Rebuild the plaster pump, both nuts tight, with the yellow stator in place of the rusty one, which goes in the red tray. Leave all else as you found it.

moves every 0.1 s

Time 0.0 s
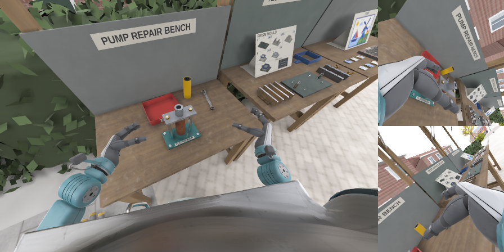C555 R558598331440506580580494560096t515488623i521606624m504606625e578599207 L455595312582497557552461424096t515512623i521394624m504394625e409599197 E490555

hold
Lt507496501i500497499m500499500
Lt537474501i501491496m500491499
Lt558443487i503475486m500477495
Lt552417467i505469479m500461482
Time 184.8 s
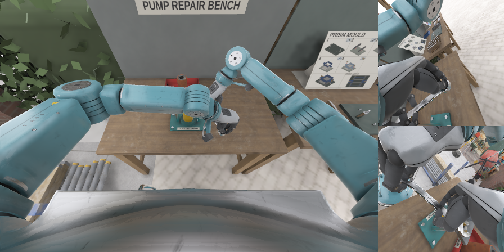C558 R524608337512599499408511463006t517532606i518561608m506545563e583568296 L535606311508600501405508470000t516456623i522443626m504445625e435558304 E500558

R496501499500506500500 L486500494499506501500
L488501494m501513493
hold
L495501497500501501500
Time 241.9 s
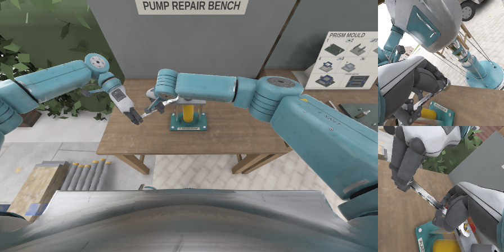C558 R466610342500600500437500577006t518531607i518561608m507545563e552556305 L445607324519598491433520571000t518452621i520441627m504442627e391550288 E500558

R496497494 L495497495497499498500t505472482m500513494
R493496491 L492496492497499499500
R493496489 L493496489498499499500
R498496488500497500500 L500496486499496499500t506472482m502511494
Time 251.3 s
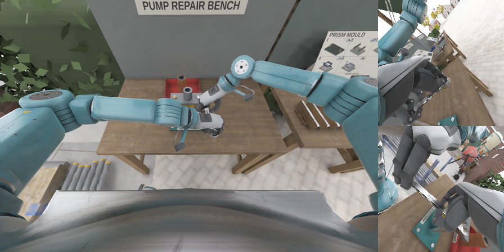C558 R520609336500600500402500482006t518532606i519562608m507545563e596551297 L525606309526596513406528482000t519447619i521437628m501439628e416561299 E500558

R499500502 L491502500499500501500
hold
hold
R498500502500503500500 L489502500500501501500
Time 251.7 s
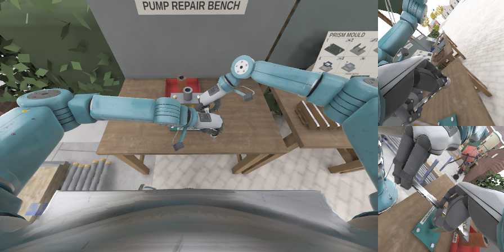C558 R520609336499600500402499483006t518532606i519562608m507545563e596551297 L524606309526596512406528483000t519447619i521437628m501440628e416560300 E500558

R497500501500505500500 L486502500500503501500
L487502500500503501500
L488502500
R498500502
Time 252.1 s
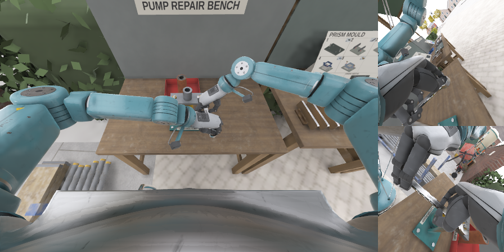C558 R519609335499600500401499487006t518532605i519562608m507545563e596551297 L523606309527596512405529487000t519446619i521436628m501439628e414558300 E500558

hold
Rt500503499i501493497
Rt500501500i500497499 L490502500500498501500
R498500502500500499500t500499500i500501500 L491502500
Rt500499500i500501500 L492502500500498501500
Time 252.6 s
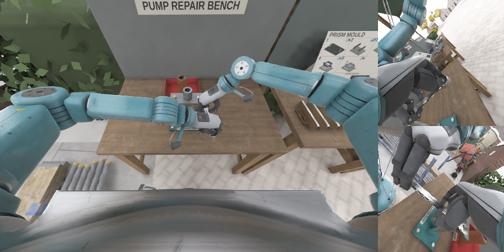C558 R519609336499600500401499487007t518532606i518563608m507545563e596551297 L523606309527596512405529486000t519446619i521436628m501439628e414559300 E500558

R498501501t499498500i500502499
R499501499t499497501i500502500 L493501500500498501500
R499501498500499500500t499494501i499506500m500500502 L494501501
R499500497t499492501i498509500m500499505 L494501501499498501500
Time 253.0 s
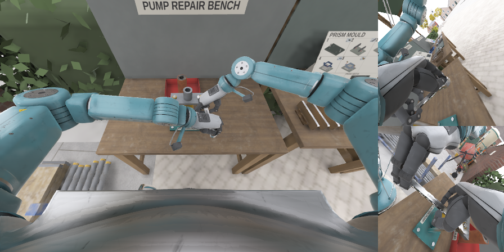C558 R520610336500600500401500486012t518528607i518566608m507545563e596551297 L523606309527596512405528485000t519446619i521436628m501439628e415560300 E500558

R499500497500499500500i498507500m500500506 L495501501500497501500
R499501497500499499500t499497499i499503499m500500506
R499501497m499500506 L495501501500498500500
R499500498500499500500i500499500
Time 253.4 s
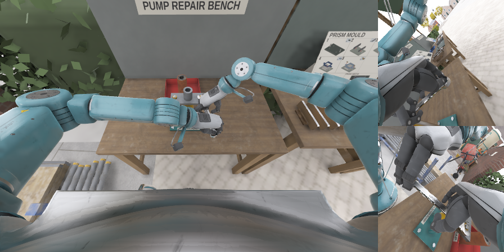C558 R520610335500600500401500485020t517523606i517572607m507544571e597551296 L524606309527596513406528484000t519447619i521437628m501439628e415560299 E500558

Rm500499503
L495501501
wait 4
R498500499
hold
hold
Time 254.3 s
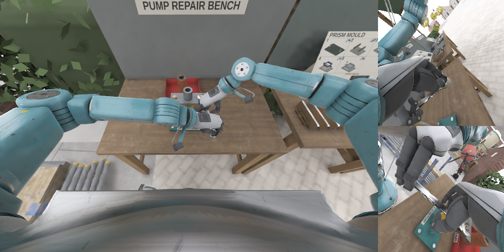C558 R520610334500600500401500484020t516523606i517572608m507543574e597551296 L524606309527596512406529483000t519447619i521437628m501440628e415561299 E500558

hold
R497500500t501504501i501495500
R496501500500501500500
R496501500t501504500i501495500
Ri500495500
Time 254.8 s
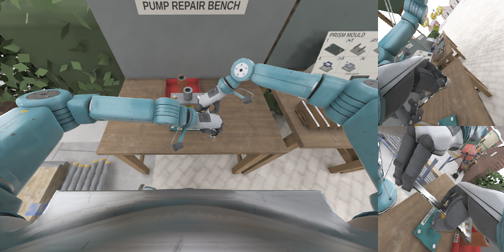C558 R520610334500600500401500485014t517526607i518567608m507543574e597552296 L524606309527596512406529483000t519447619i521437628m501440628e415561299 E500558

Rt500502500i500495500
Rt500502500i500495500
Rt500498500i501495500
Ri501495500m500500501
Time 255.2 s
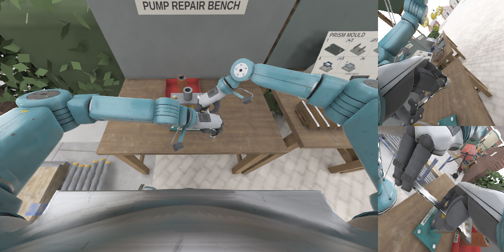C558 R519610334500600500401500485010t517527607i518561608m507543574e597552296 L524606309527596512406529483000t519447619i521437628m501440628e415561299 E500558

Ri501495500
Rt500501500i500499499
Rt500505499i500497498m500500498
Rt500507498i501495496m500500497
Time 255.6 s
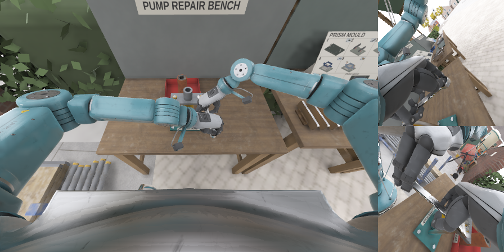C558 R519610334500600500401500485008t517528606i518559608m507543574e597552296 L524606309527596512406529483000t519447619i521437628m501440628e416561299 E500558

Rt500507498i501494497
Rt500506498i501492497m500500497 Lt501480487i498532485m503517491
Rt500506498m500500497
Rm500500497
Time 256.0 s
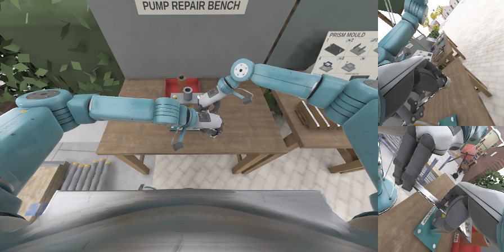C558 R520611334500600500401500485005t518531607i518559608m507543570e597552296 L524606309527596512406529483000t520447619i522437628m502440628e415561299 E500558

Ri502492495m500500497 L496502500500498501500
R499498500500499500500 L499502500500497501500
R499497500500498500500m500500497 L502501501500495501500
R500497500500497500500 L505501502500494501500
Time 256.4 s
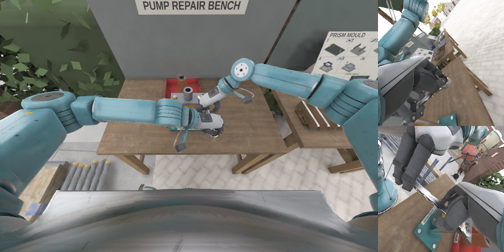C558 R520611334500600500401500483005t518531607i519559609m507543567e597552296 L525606309525596513406528479000t520449620i522439627m502440627e417562299 E500558

R500497500500497500500i501492496m500500497 L507501502500494500500
L505501502i497529486m503515492
hold
Ri501492495m500501498 L500500501501499500500
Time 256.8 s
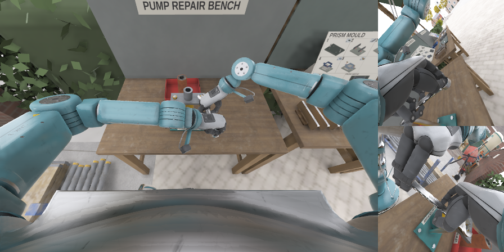C558 R521611335500600500402500481005t518531607i518559609m507543564e597552297 L527606310525596514407527475000t519450620i521440627m504441627e419564299 E500558

hold
Lt502476485i498528487m500515493
L500500500
R498497495 L501500497
R499497491 L502499493
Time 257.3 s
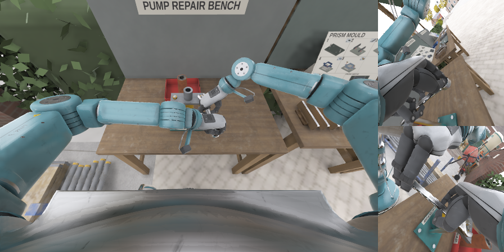C558 R521610334500600500402500481002t518532606i519556607m507544563e597552296 L527606309524596515407527475000t520450620i522440627m503441627e420565299 E500558

R500498493t501507497i502493497m500501500 L501500493
Ri501495499 Lm501513494
R501499500
Rt500505498i500495498
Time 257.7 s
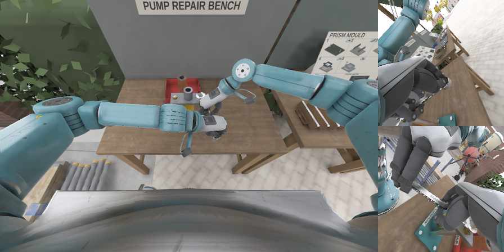C558 R521610332500600500402500481000t518536605i520551606m507546563e598552296 L527606308524596515407528475000t520450620i522440627m503442627e420566298 E500558

Rt500506498i500495498 L500500499500500499500
R503498496i501495498 L502499496501500496500
R505497493t501506498i501495498e508494497 L504499493502500492500
R506495490t501507497 L506497489
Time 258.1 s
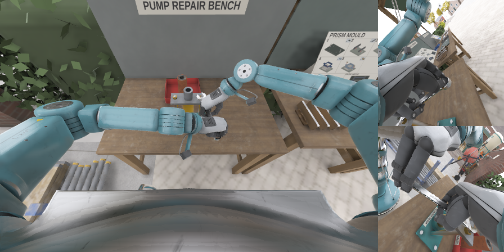C558 R522609331500600500402500481000t518538605i520549607m507546563e600551295 L528606306530594516409533476000t520450620i522440627m503442627e419569297 E500558

R505493487 L504495487501500497500t502475484
R499491485500502500500 L498492485500501499500
R493488485500503500500t501507497 L490490485500503500500
R493483489499504500500 L489485489500504500500
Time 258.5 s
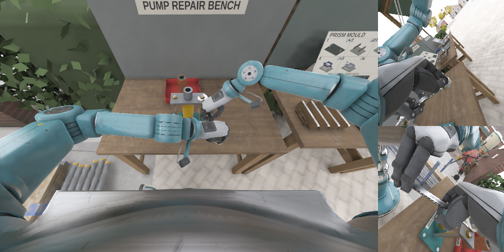C558 R522606325500600500401500483000t518539606i520549607m507546563e604548293 L528602300533593517409536478000t520450620i522439627m503442627e417570295 E500558

R497480495499503500500 L493482494499503500500e493483506
R500486498500502500500 L498487498499502500500
hold
hold
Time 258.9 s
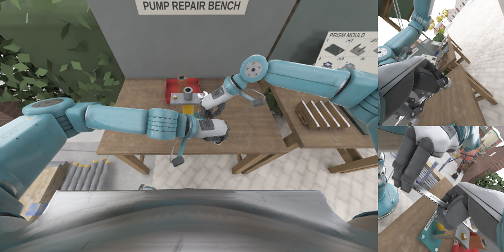C558 R521601323500600500401500487000t518539606i520549607m507546563e605546293 L526597298533593515408536481000t520450620i522439627m503442627e415565297 E500558

hold
hold
R501499500
hold
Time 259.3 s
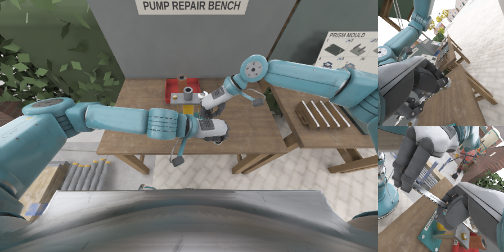C558 R521601323500600500401500487000t518539606i520549607m507546563e605546293 L526597298533593515408536481000t520450620i522439627m503442627e416565297 E500558

Lt502474483m501512494
R501500500
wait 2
R500499500
L500500500 B501494506
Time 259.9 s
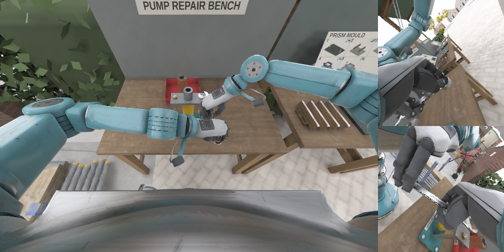C558 R521601323500600500401500487000t518539606i520549607m507546563e605546293 L526597298533593515408536481000t520450620i522439627m502442627e416565297 E500558

B504484515
B507472526
B509462536
B512453545
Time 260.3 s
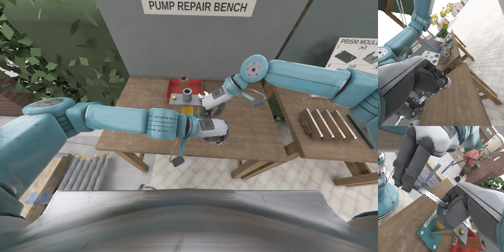C558 R521601323500600500401500487000t518539606i520549607m507546563e604546290 L526597298533593515408536481000t520450620i522439627m502442627e414565298 E500558

B514446552
B516441556
B517439559
Lt503474482i498528488m502511495 B517438560
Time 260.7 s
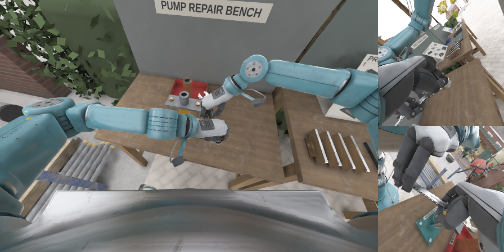C558 R521601324500600500401500487000t518539606i520549607m507546563e603546290 L526597298533593515408536481000t520450620i522439627m502442627e414565298 E500558

B516439560
B515442556
B514447551
B512455544
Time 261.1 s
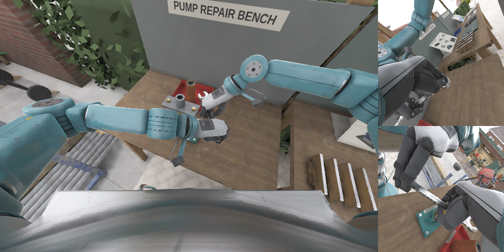C558 R521601324500600500401500487000t518539606i520549607m507546563e603546290 L526597298533593515408536481000t519449619i520438627m503441627e414565298 E500558

B510464536
B507473526
B504484515
hold
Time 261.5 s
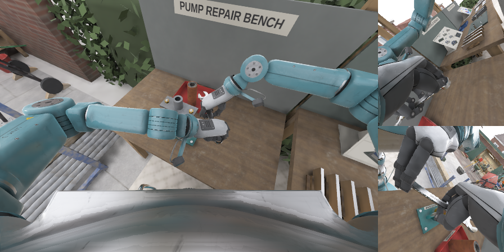C558 R521601323500600500401500487000t518539606i520549607m507546563e604546292 L526597298533593515408535481000t519449619i520438627m503441627e415565297 E500558

hold
R507501498500502500500 L505501498499502500500 B500500500
R518503498500504500500 L515502497498504501500
R530505497500506500500 L524504497498506502500
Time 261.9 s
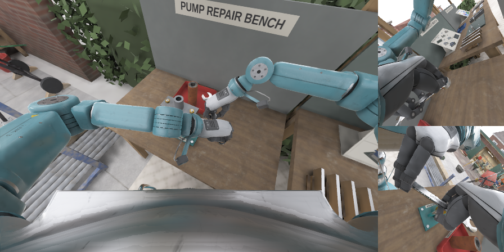C558 R526602323500600500400500490000t518539606i520549607m507546563e608546290 L530598298533594512407534485000t519448619i519438627m503441627e418565299 E500558

R533506497500508500500 L526505496497507502500
R534506496500508500500 L526504496497507502500
R535507496500508500500 L528504496496507502500
R536507497500508500500 L529504497496508502500
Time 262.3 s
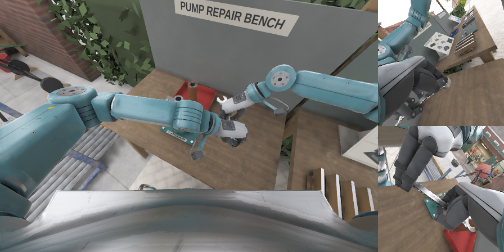C558 R541605321500600500400500502000t518539606i520549607m507546563e618546280 L542600296530595504405531494000t519448619i519438627m503441627e431561303 E500558

R534508497500508500500 L528506498497508502500
R529513498500507500500e514498480 L523511499498507501500
R523519499500506500500e509501486 L518518500498505501500
R517524501500504500500e505505491 L513524501499504501500e517503499
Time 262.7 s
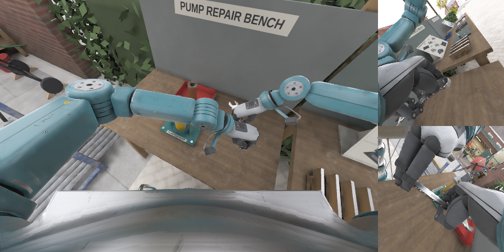C558 R552612321500600500401500512000t518539606i520549607m507546563e624546272 L551606295528596498404528502000t520448619i519438627m503441627e442558305 E500558

R514527502500503500500e501508495 L510528501500503500500e514506497
R512528501500503500500e500509496 L508529501500503499500
R511528501500503500500e499509498 L508529501500503500500
R511528502500503500500 L508529502500502500500
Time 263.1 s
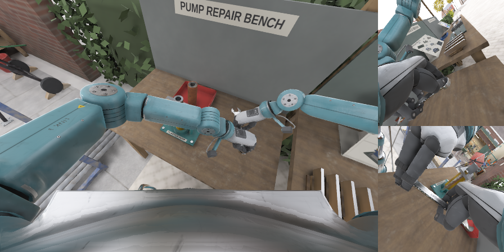C558 R557624321500600500401500516000t518539606i520549607m507546563e625550270 L555618296528596497404528507000t519448619i519438627m503441627e448560303 E500558

R511528502500503500500 L509528503500502500500t504474482i500529487e512520490
R511528501500503500500 L508529502500503500500e510529486
R511527501500503500500 L508528501500503500500e510531483
R509524502500503500500 L507524501500502500500e509527483
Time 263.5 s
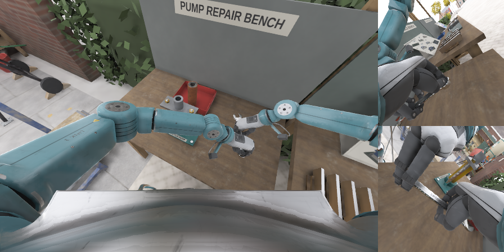C558 R562636322500600500402500520000t518539606i520549607m507546563e624554269 L558630296528596495405529510000t520448619i521438627m504441627e453570298 E500558

R507518502 L505519501500502500500e508521485
R504509501501501499500 L502511501e504512491
L501504500
R500499500
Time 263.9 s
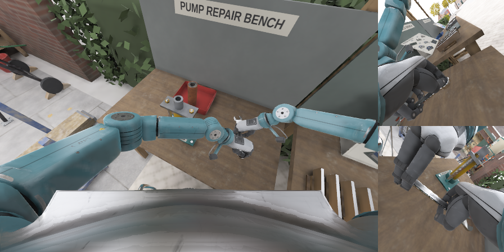C558 R563640322501600501402500522000t518539606i520549607m507546563e623556269 L559634297528596495405529512000t520448619i521438627m504441627e455576294 E500558

hold
R500500500 L500501500t502479487i499524491m500508497
R500505500499500501500e500516494 L500505500t502482490i499522492e498517493
R499513500e500533489 L500514499i498521492e497536487
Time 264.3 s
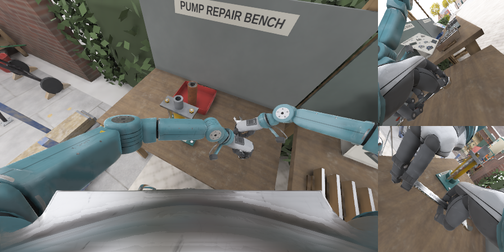C558 R563640322500600500402500522000t518539606i520549607m507546563e623557268 L559634296528596495405529512000t522449620i524439628m503442627e455577293 E500558

R500522499e499543488 L500522499t500480488m501507497e498545485
R500524501e498543489 L500525501t501477485i496524490m501508496e500543486
R500523501e498540491 L500524501t501474483i496526489m501509496e501539488
R500519500e499536492 L500520500t501475483i495525489e501536491
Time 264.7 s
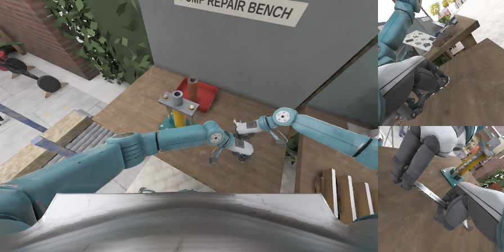C558 R563641319500600500402500522000t518539606i520549607m507546563e622566261 L559635294528596495405529512000t521449619i522438628m503441627e454586284 E500558

R500511500e499529492 L500512500t500481488i496520492m501506497e500529492
Re499517493 Lt502478485i498525489m501508496e501516494
Lt500482489i496521492m501507497
hold
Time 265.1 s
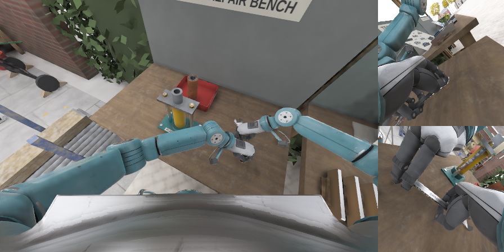C558 R563639318500600500402500522000t518539606i520549607m507546563e622571257 L559633293528596495405529512000t522449619i524438627m503441627e455590281 E500558

hold
hold
R500504500 L500503500498500501500
R500510500 L500506500495500502500e505495504
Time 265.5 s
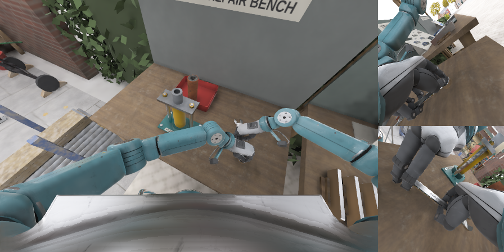C558 R563641318500600500402500522000t518539606i520549607m507546563e622571257 L559634293527596493405528511000t522449619i524438627m504441627e455590281 E500558

R500513500 L501508501494500502500e506492506
R500512500 L501508502494500502500e507493506
R500510499 L500506501494500502500e506494504
R500508500 L500503501495500502500e505495504
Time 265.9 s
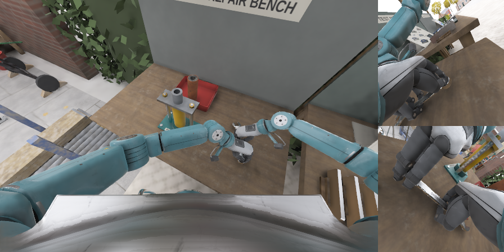C558 R563646318500600500402500522000t518539606i520549607m507546563e620573257 L559637293524596485404526509000t522449619i524438627m504441627e457587283 E500558

R500506500 L500502501496500501500
R499505500 L500502501497500501500e503496504
R500502500 L500501501498500500500e502496504
hold
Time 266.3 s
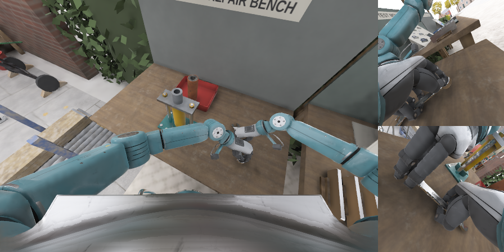C558 R563647318500600500402500522000t518539606i520549607m507546563e619574258 L559638293524595481404525508000t522449619i524438627m504441627e459586284 E500558

hold
hold
R499501500t500505497i500497497m500499501
Rt500496500i499507500m500499505
R498500500t499488501i497518501m500498508
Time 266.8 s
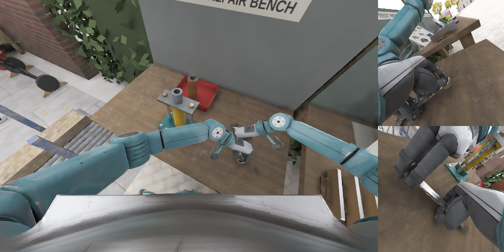C558 R563648318500600500402500522000t517538606i519553607m507544565e619574258 L559638293524595482404526508000t522449619i524438627m504441627e458586284 E500558

R497500500t499485500i498518501m500499505
R497500500t499488501i498516501m500500503
R497501500t500492502i499508500m499500504
R497500500t500496501m499500505 L500499500
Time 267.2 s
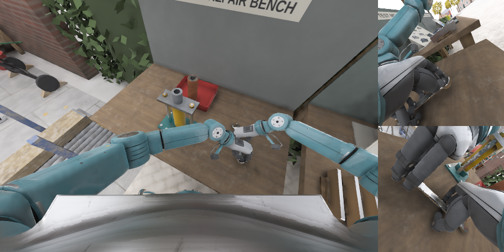C558 R562647318500600500402500522018t517524607i517571608m506543570e619575258 L559638293524595482404526508000t522449619i524438627m504441627e458586284 E500558

R498500500t500498500m499500506 L500500500
R499501500t500499499m500501506 L500502500502500500500
Rm500501506 L500505499503500499500e499499502
L500507498504500499500t501478486i496524491m500508497e498498503
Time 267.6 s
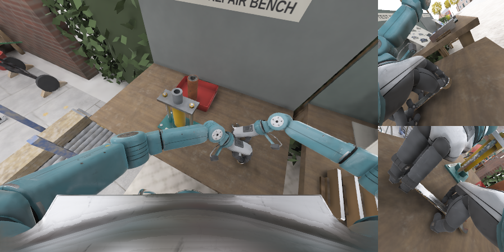C558 R561647318500600500402500522020t517522607i517572608m506544576e619575258 L559639293525596485404526509000t522449619i524438627m504441627e458586284 E500558

L500509499505500499500t501479487i496523491m500507497e498499502
L500509499505500500500t500482489i495521492m500506497
Rm501500500 L499508499505500500500m501505498
Rm500500497 L499506499504500500500
